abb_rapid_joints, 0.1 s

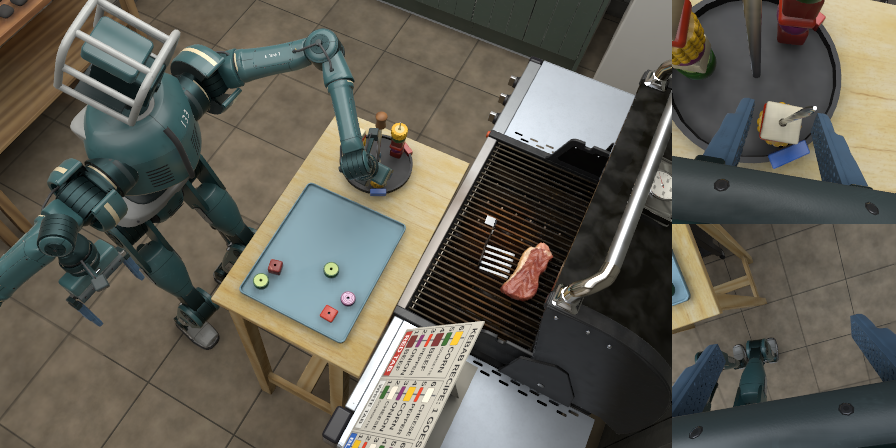R joints 156 82 -105 121 -66 114 -137, 303 -361 285, 29 -1 -96, 0 -100 1, 110. L joints 112 35 -124 88 -94 97 138, 514 325 72, -1 57 -82, 100 1 0, 51. Torso joints 414. Base. Camera 943 -515 1453, -27 40 -87, 83 56 0
T_ROB_R: MoveAbsJ [155.6,81.9,-105.3,121.3,-66.4,114.3,-136.8], vmax, fine, tool0;
T_ROB_R: g_MoveTo 110.0;
T_ROB_L: MoveAbsJ [112.4,34.8,-124.0,88.3,-94.1,96.8,138.0], vmax, fine, tool0;
T_ROB_L: g_MoveTo 50.9;
Set_torso [413.6];
Set_base [0.0,0.0,0.0];

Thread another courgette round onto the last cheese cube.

T_ROB_R: MoveAbsJ [155.6,82.0,-105.3,121.3,-66.5,114.3,-136.8], vmax, fine, tool0;
T_ROB_L: MoveAbsJ [113.1,33.0,-122.7,88.1,-92.8,98.3,138.4], vmax, fine, tool0;
